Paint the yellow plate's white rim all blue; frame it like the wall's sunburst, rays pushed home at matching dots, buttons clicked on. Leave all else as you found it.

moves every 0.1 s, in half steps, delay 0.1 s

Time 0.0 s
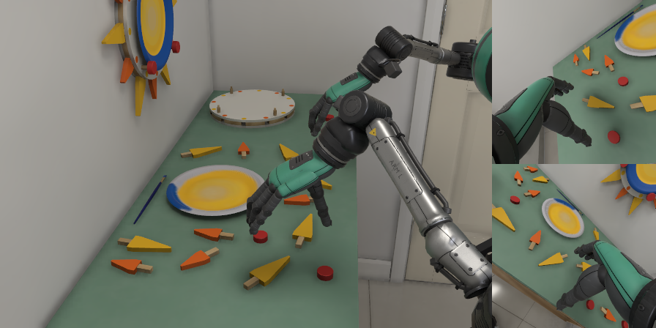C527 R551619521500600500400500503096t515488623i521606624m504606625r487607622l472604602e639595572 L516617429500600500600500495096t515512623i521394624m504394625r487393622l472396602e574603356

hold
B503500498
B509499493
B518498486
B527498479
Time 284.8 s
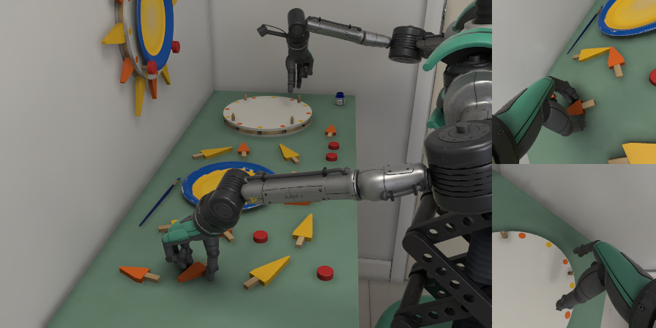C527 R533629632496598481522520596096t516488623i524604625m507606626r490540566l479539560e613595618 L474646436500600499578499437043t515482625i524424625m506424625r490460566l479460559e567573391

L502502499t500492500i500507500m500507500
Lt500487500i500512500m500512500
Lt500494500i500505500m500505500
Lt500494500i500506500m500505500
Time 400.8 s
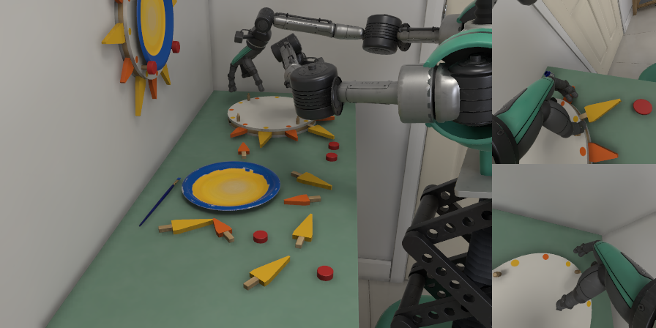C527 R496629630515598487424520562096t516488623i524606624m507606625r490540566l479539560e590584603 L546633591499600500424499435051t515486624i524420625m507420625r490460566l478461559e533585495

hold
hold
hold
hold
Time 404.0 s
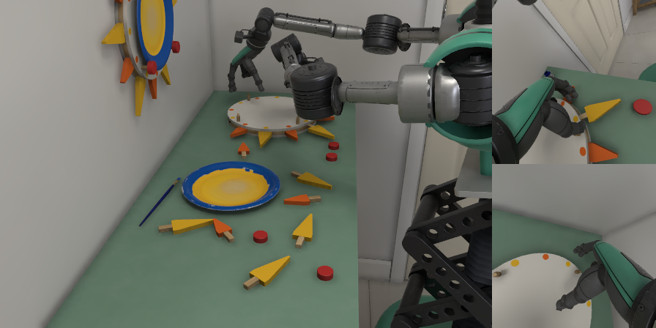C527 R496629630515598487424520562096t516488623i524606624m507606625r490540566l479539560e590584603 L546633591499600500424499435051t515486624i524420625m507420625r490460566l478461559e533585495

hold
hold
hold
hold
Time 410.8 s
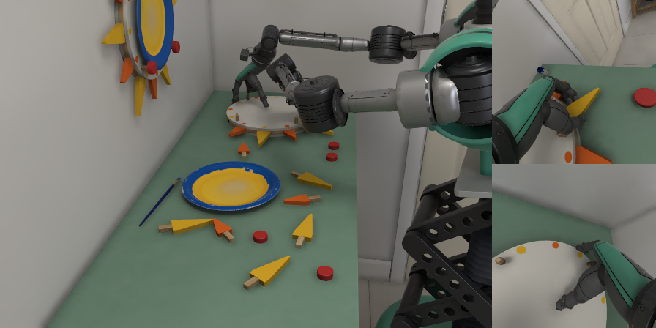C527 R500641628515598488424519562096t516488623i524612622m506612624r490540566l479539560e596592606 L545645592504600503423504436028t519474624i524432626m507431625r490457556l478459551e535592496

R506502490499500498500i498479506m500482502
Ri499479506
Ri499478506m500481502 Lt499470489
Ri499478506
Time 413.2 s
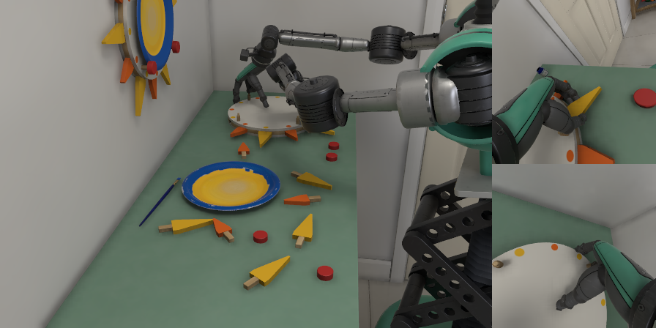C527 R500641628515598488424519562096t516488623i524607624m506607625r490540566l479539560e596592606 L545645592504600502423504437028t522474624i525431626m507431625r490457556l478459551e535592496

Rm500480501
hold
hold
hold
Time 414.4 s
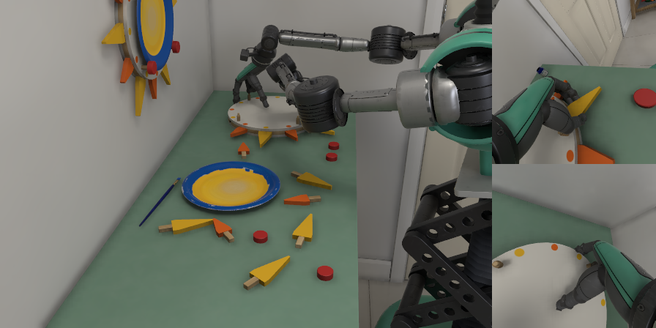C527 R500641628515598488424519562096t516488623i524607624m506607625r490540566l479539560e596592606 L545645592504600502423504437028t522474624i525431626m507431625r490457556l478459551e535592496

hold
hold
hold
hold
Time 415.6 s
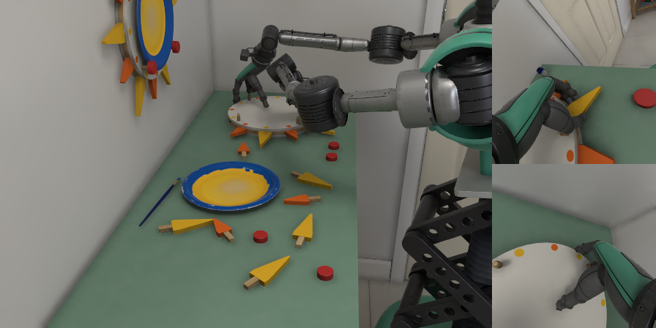C527 R500641628515598488424519562096t516488623i524606624m506606625r490540566l479539560e596592606 L545645592504600502423504437028t522474624i525431626m507431625r490457556l478459551e535592496

hold
hold
hold
Rm500481501
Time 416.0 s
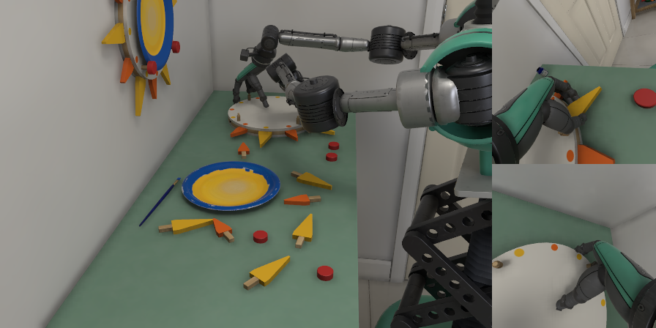C527 R500641628515598488424519562096t516488623i524606624m506606625r490540566l479539560e596592606 L545645592504600502423504437028t522474624i525431626m507431625r490457556l478459551e535592496

hold
hold
hold
hold
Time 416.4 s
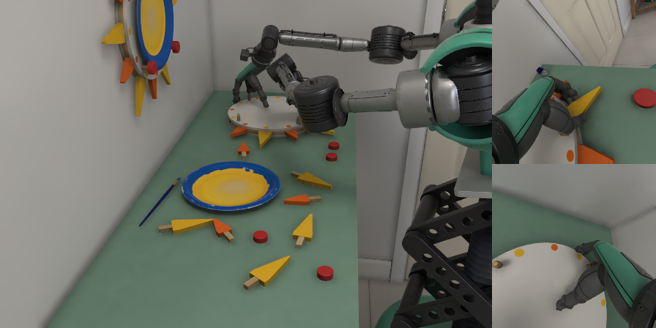C527 R500641628515598488424519562096t516488623i524606624m506606625r490540566l479539560e596592606 L545645592504600502423504437028t522474624i525431626m507431625r490457556l478459551e535592496

hold
hold
hold
hold
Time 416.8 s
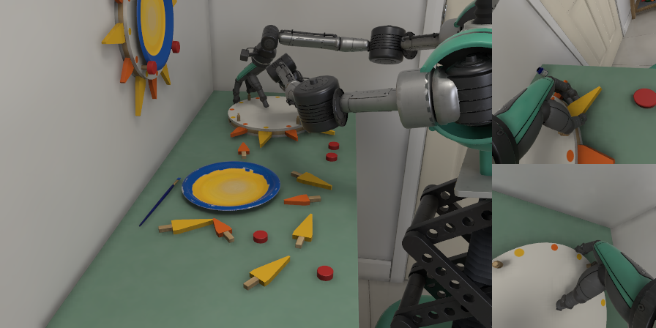C527 R500641628515598488424519562096t516488623i524606624m506606625r490540566l479539560e596592606 L545645592504600502423504437028t522474624i525431626m507431625r490457556l478459551e535592496

hold
hold
hold
hold
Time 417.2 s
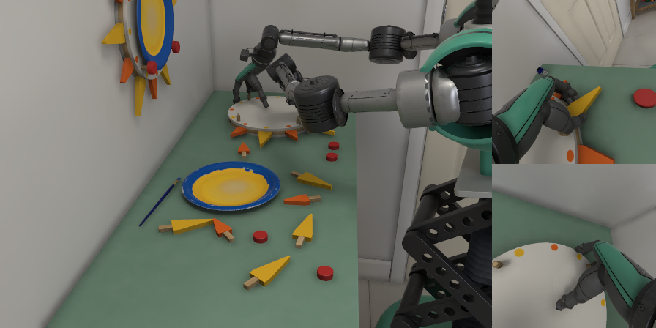C527 R500641628515598488424519562096t516488623i524606624m506606625r490540566l479539560e596592606 L545645592504600502423504437028t522474624i525431626m507431625r490457556l478459551e535592496

hold
R498500496 L494500501501498502500t497479494i498512497m499512496
R493496504 L499500498t499494499i499503499m500504499
R492486506500500500500 L501500497500500500500t500501500i500499500m500499500
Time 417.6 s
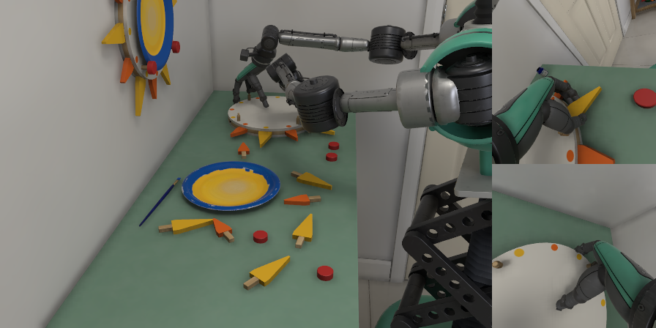C527 R499641628515598488424519562096t516488623i524605624m506605625r490540566l479539560e595592606 L545645592504600502423504437028t522474624i525432626m507431625r490457556l478459551e535592496

R495470504m500486500 L501498497500500500500t500501500i500498500m500499500
R500444504m500490500 L505488496t500502500i500498500m500498500
R503430505500502500500m500495500 L508478494t499500500i500499500m500500499
R506444513500514500500i500506499m500508500 L507464492500498500500t499504500i500496500m500496500r500500501e488480488
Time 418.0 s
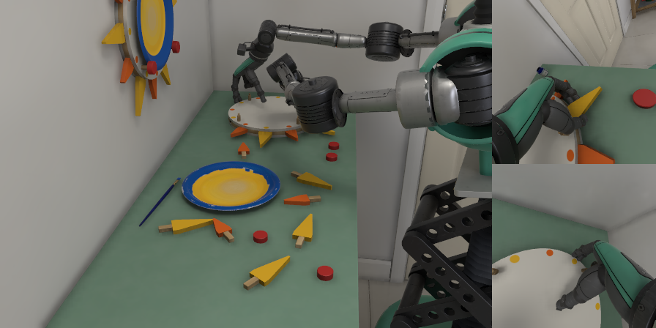C527 R498636630515598488424519562090t516488623i523593627m506591626r490540566l479539560e593589605 L545644592503600502423504436033t523477624i525429626m508429626r490457556l478459551e535592495

R508474516500526500500i501512497m500515499 L503460492500494500500t496509500i500491500m499491500r500500503l500501504e486476485
R509496518500532500500i501512497m500514499 L495466494500482500500t495509500i499492500r500502506l500501503e481480476
R511500517500530500500 L489474496500470500500t494507500r500501503l501502506e480486468
R509502513499524498500 L484482495500462500500t496503500r500502505e480486463
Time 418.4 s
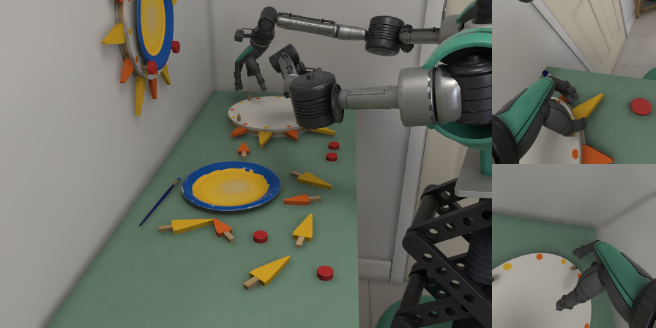C527 R499629633513598486434519572096t516487623i523601626m506603626r490540566l479539560e593585605 L546637590503600503426504432047t520483624i524422626m507421626r490457559l478459554e532588492

R507500510500516500500i500502499 L479480494500458500500t497501500r500501504l500500503
R504498505500508500500m500501500 L478480495500458500500r500502503l500500502
L479484494500458500500r500500502l500500502
L479482494500460500500r500500502
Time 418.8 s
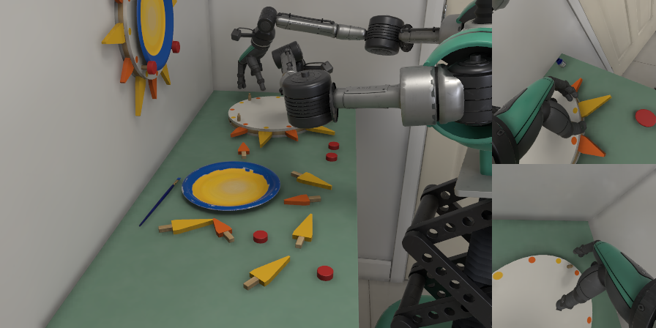C527 R501629635511598484444520580096t516488623i524603625m506606625r490540566l479539560e593585605 L542634589502600503448504415051t515486624i524420626m507420626r490459564l478460558e528585485

L479484494500460500500
L478484495500458500500e490468480
L483486497500458500500e492466484
L483486497500458500500
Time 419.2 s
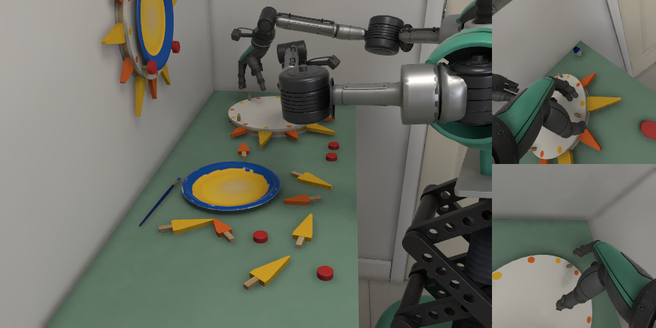C527 R501629635511598484444520580096t516488623i523602626m506606625r490540566l479539560e592585605 L538631589501600504474504403051t515486624i524420626m507420626r490459566l478461559e526580480

L485490496499460498500
R500500500 L482490495499458498500
L482492495500458500500
L482492495498458501500
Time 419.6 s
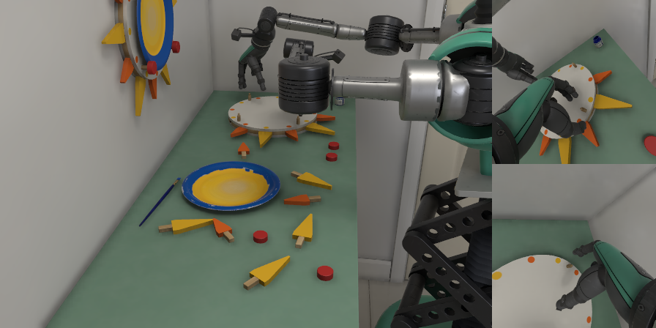C527 R501629635511598484444520580096t516488623i523602626m506606625r490540566l479539560e593585605 L534629588500600504503504400051t515486624i524420626m507420626r490459566l478461560e525575478

L482494495498458501500
L481496498500458500500e502482508
L481498498500460500500
L480498496500460500500
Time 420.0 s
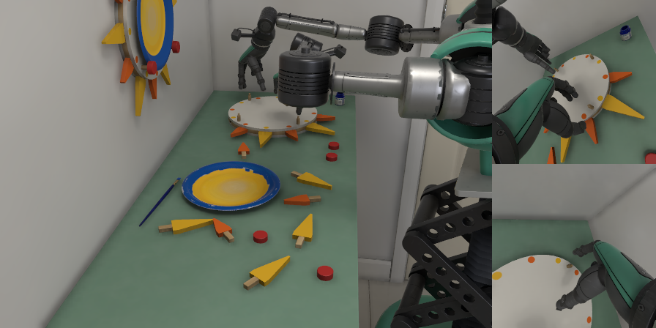C527 R501629635511598484444520580096t516488623i523602626m506606625r490540566l479539560e592585605 L530628587499600503531503405051t515486624i524420626m507420626r490459566l478461560e525572478

L478498495500458500500
L478502495500458500500
L478504495498458501500
L478504495498458501500e508494521
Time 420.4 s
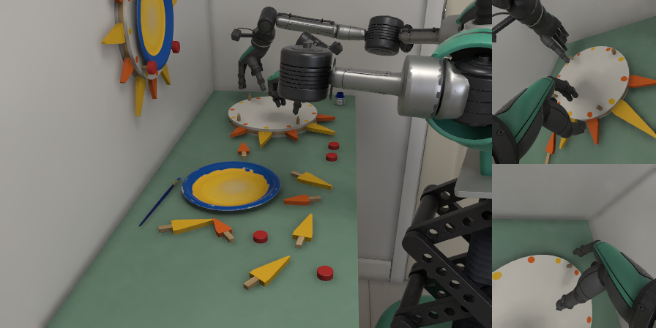C527 R501629635511598484444520580096t516488623i523602626m506606625r490540566l479539560e593585605 L525628586498600503557503418051t515486624i524420626m507420626r490459566l478461560e525571480

L475504494500458500500e508492521
L475504494500460500500
L475508494499460498500
L476508496499460498500
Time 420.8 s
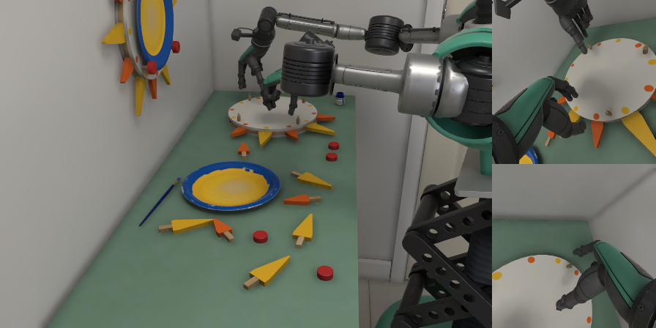C527 R501629635511598484444520580096t516488623i523602626m506606625r490540566l479539560e592585605 L520629585498600502578503438051t515486624i524420626m507420626r490459566l478461560e527570484

L475510494500458500500
L475510494498458501500
L472512494498458501500
L473514495500460500500e515504531
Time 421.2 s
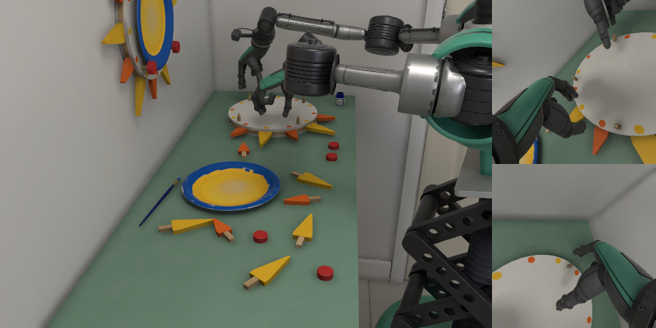C527 R501629635511598484444520580096t516488623i523602626m506606625r490540566l479539560e592585605 L515631584498600501593502463051t515486624i524420626m507420626r490459566l478461560e529572489

L473514495500460500500
L478512495498464501500
L482510495498470501500
L488506497500480500500
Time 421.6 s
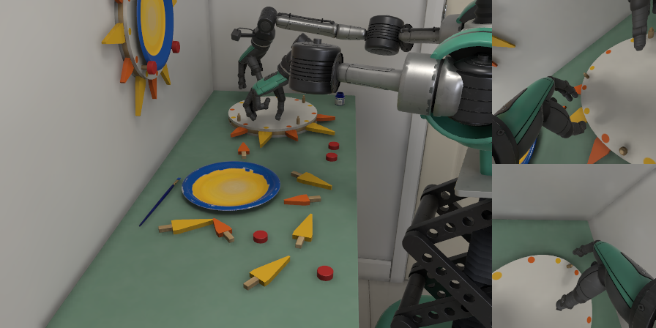C527 R501629635511598484444520580096t516488623i523602626m506606625r490540566l479539560e592585605 L510633583498600500599502489051t515486624i524420626m507420626r490459566l478461560e532573495

L492502497500488500500
hold
hold
hold
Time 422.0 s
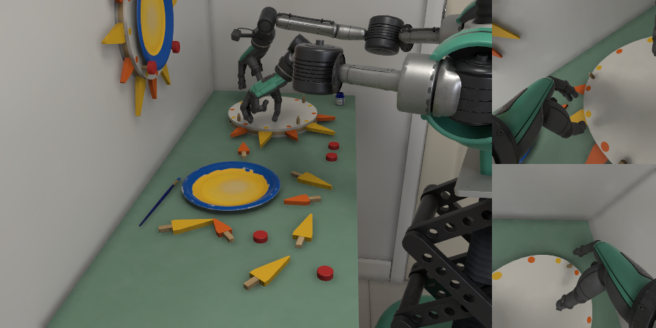C527 R501629635511598484444520580096t516488623i523602626m506606625r490540566l479539560e592585605 L508634583498600500600502499051t515486624i524420626m507420626r490459566l478461560e533574497

hold
hold
hold
R506498495 L509518487
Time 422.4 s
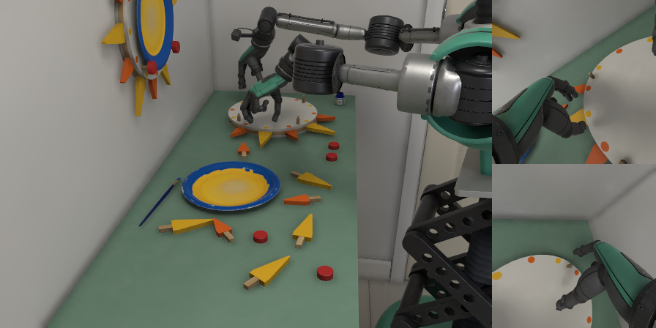C527 R501629635511598484444520580096t516488623i523602625m506606625r490540566l479539560e592585605 L508634583498600500600502499051t515486624i524420626m507420626r490459566l478461560e533574497

R513498491 L515534475500502500500
R512500492 L514544478
L505536491
L502530499500502500500
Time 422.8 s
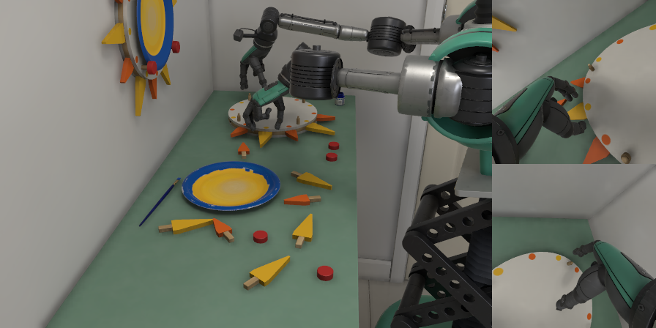C527 R502629634511598484444520580096t516488623i523602625m506606625r490540566l479539560e595587607 L510640579498600500600502498051t515486624i524420626m507420626r490459566l478461560e532577494

L500520500
L500510500
R502498499
hold
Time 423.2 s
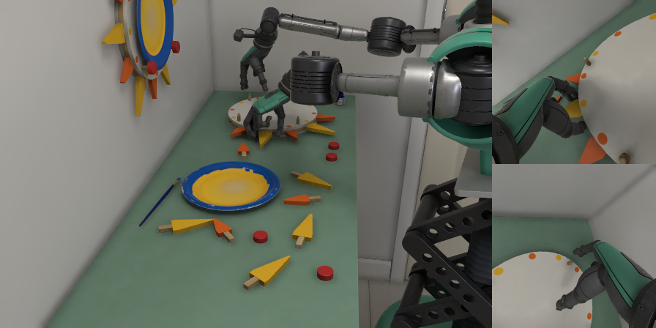C527 R502629634511598484444520580096t516488623i523602625m506606625r490540566l479539560e595587607 L510644579498600500600502497051t515486624i524420626m507420626r490459566l478461560e532579494

Lt500497500i500503500m500503500
Lt500495500i500505500m500506500
Li500505500
Lt500496500i500506500m500506500
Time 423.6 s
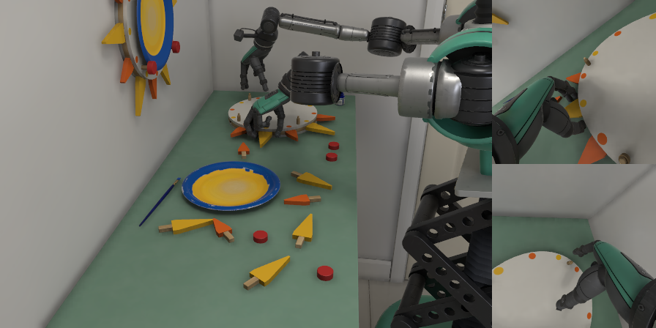C527 R503629634511598484444520580096t516488623i523602625m506606625r490540566l479539560e595587607 L510644579498600500600502497047t515484624i524423626m507422626r490459566l478461560e532579494

Lt500496500i500506500m500506500
Lt500496500i500506500m500506500
Lt500496500i500501499m500501499
Lt500496500
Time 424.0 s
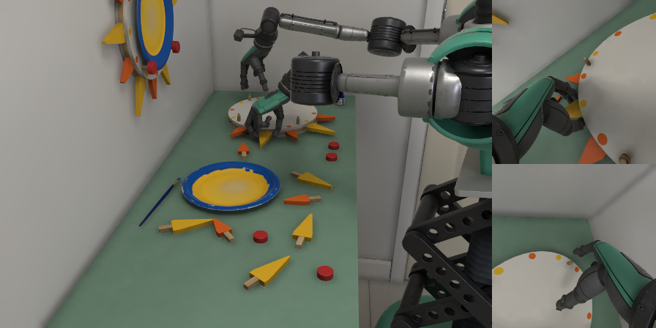C527 R502629634511598484444520580096t516488623i523602625m506606625r490540566l479539560e595587607 L510644579498600500600502498036t515479624i524428626m507429626r490459566l478461560e532579494

Lt500496499i500505499m499504499
Lt501485496i499512498m499511497r500500498l501500498
Lt502475492i498518496m499516495r500500497
Lt503471490i498518495m499517494l501500497
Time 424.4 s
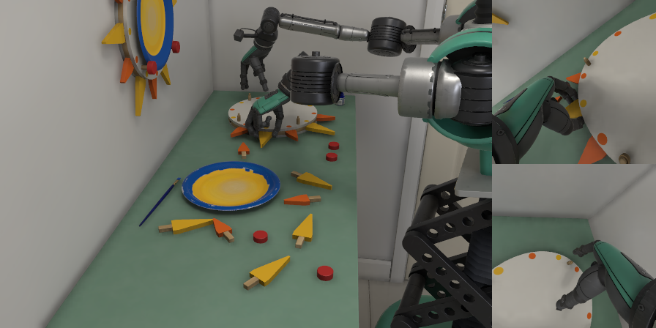C527 R502629634511598484444520580096t516488623i523603625m506606625r490540566l479539560e595587607 L510644579498600500600502498033t515477624i524429625m506429625r490459566l478461559e532579494

R500502500 Lt503471490r500500497
R502520499 Lr500500497l501500498
R502540499 Li498518495l500500498
R502550499 Lr500500497l500500498
